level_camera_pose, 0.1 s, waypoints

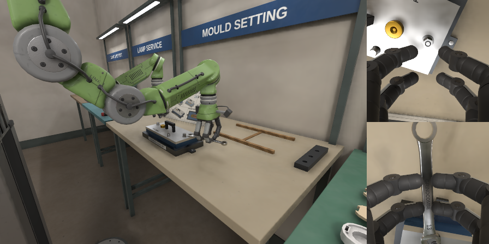R 89 267 627, 1 100 2, -61 3 -79, 7, tips 18 -12 130, 18 11 130, -18 11 131, -18 -12 130. L -132 218 879, -1 100 0, -84 -1 54, 23, tips 19 19 146, 18 -20 147, -18 -19 146, -18 19 147. Base. Camera 325, -1 29 96, 100 3 0
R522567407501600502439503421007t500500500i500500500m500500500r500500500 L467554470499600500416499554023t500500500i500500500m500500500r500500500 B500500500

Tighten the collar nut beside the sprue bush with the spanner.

R522567407502600502438502421000t500508495i500487493m500485491r500516490 L467554470499600500417499555023t500501501 B500500501
